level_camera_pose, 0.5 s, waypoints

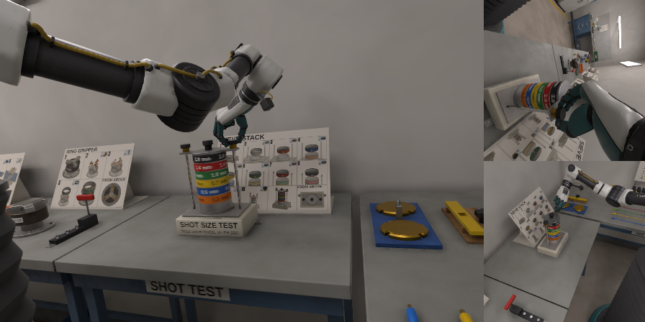R -40 91 926, -6 83 56, -100 0 -10, 22, tips 15 27 124, 24 64 126, 7 64 125, -10 42 56, -22 41 51. Base. Camera 367, -2 17 99, 99 11 0
R490523482494583556400500490022t500500500i500500500m500500500r500500500l500500500 B500500500

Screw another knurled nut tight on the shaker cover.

R490523481528583548413500550007t503524492i498487496m499490496r500501499
